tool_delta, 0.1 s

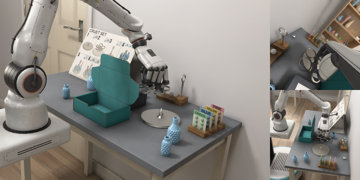R 115 475 1321, -1 100 1, 75 2 -66, 4, tips 24 51 154, 25 87 156, 9 64 89, -14 61 79, -31 59 72. Base. Camera 1388, 3 35 94, 100 -8 0

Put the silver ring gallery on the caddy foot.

R493549524498501499496t501511495i502491495m500500500r500500499l501500501 B500500500
